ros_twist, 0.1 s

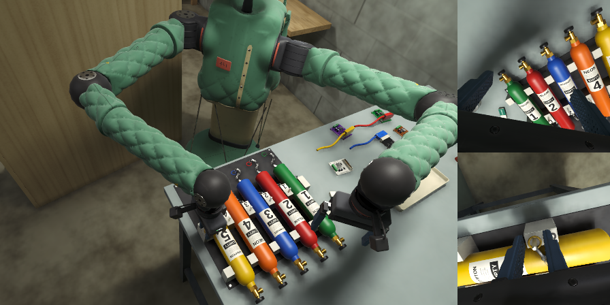R 841 113 56, 1 0 -100, -70 -71 0, 27. L 826 426 222, 0 0 -100, 0 -100 0, 110. Camera 1208 184 832, -65 -8 -76, -26 96 12

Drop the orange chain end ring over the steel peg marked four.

right_twist: {linear: {x: 0.000, y: 0.000, z: 0.052}, angular: {x: 0.00, y: 0.00, z: 0.00}}
right_gripper: {position: 0.034}
left_twist: {linear: {x: 0.000, y: 0.000, z: 0.000}, angular: {x: 0.00, y: 0.00, z: 0.00}}
left_gripper: {position: 0.110}
